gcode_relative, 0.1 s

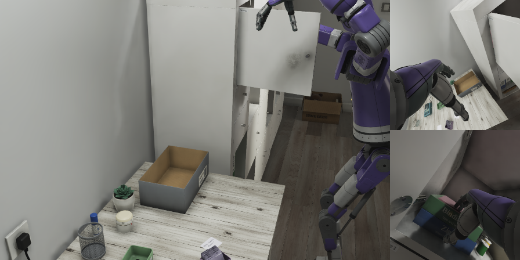R 588 43 435, 67 6 -74, 74 6 67, 78, tips 15 1 124, 21 93 125, 4 93 125, -12 94 122. L 347 395 681, 0 0 -100, -100 0 0, 96, tips 15 12 123, 21 -106 124, 4 -106 125, -13 -107 122. Camera 165 1802 947, 29 -86 -43, -95 -32 -1

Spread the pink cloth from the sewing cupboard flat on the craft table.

T1 G91 G1 X-3.4 Y-0.1 Z0.3 A0.0 B0.0 C0.0 S76.5
T1 M100 (middle) 0.0 -0.9 -0.1
